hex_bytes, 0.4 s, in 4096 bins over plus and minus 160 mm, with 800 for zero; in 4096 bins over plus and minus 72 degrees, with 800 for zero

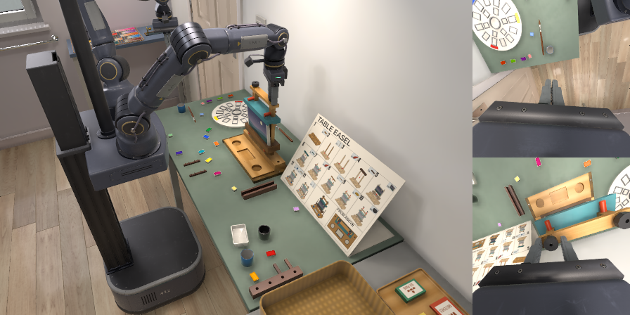R 109 616 1126, -1 100 0, -18 0 98, 38. L -332 583 1596, 1 100 0, -99 1 -16, 2. Base. Camera 911, -2 62 79, 100 4 0

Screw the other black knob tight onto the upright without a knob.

8018038008028032A0A82800800800800800800F25800800800
